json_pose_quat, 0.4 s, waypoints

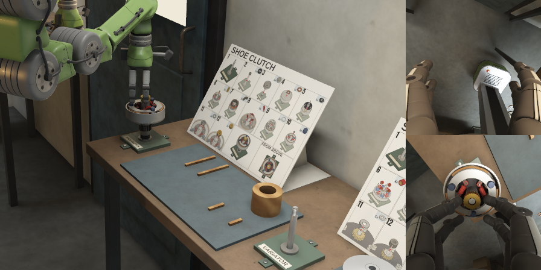R 483 53 150, -2 -1 -100, -51 -86 2, 34, tips 18 -25 146, 18 25 147, -18 25 146, -18 -25 147. L 442 438 168, 0 0 -100, 34 -94 0, 126, tips 18 74 147, 18 -74 147, -18 -74 147, -18 74 147. Base. Camera -272 -1279 762, 54 73 -43, 82 -57 5
{"right": {"position": [0.483, 0.053, 0.150], "rotation": [0.006, 0.964, -0.266, -0.007], "gripper": 0.034, "thumb": [0.018, -0.025, 0.146], "index": [0.018, 0.025, 0.147], "middle": [-0.018, 0.025, 0.146], "ring": [-0.018, -0.025, 0.147]}, "left": {"position": [0.442, 0.438, 0.168], "rotation": [0.002, -0.985, -0.171, 0.001], "gripper": 0.126, "thumb": [0.018, 0.074, 0.147], "index": [0.018, -0.074, 0.147], "middle": [-0.018, -0.074, 0.147], "ring": [-0.018, 0.074, 0.147]}, "base": [0.000, 0.000, 0.000]}

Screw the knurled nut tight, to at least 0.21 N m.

{"right": {"position": [0.483, 0.036, 0.150], "rotation": [0.009, 0.982, 0.190, -0.003], "gripper": 0.026, "thumb": [0.018, -0.020, 0.146], "index": [0.018, 0.019, 0.147], "middle": [-0.018, 0.020, 0.146], "ring": [-0.018, -0.020, 0.147]}, "base": [0.000, -0.001, 0.000]}
